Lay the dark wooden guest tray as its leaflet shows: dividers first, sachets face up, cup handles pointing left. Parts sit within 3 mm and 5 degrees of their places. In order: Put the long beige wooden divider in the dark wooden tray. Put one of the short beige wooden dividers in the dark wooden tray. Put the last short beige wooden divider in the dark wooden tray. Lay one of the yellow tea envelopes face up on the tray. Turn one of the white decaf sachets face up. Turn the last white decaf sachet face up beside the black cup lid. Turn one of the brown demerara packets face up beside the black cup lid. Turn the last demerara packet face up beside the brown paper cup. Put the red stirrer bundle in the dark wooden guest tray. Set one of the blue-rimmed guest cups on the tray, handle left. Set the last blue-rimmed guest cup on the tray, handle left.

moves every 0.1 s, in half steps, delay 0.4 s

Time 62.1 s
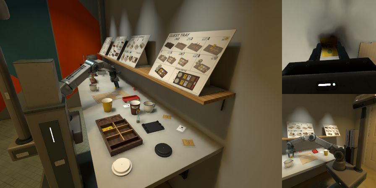C522 R429623618523595520566500425042e394546523

R483466366498510500500
R487466365498512502500
R491468368498514502500
R493468366498518502500
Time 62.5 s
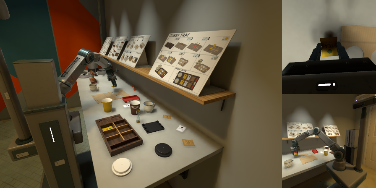C522 R425614595525595521563500423042e391522505

R495466367498522502500
R499464367498526500500
R503464370500530500500
R506464373500534502500
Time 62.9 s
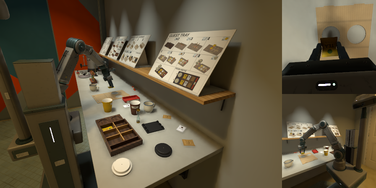C522 R423607567526595518555500417042e383506485

R514464374498540502500
R518464377498544502500
R521466380498550502500
R525468383498554502500
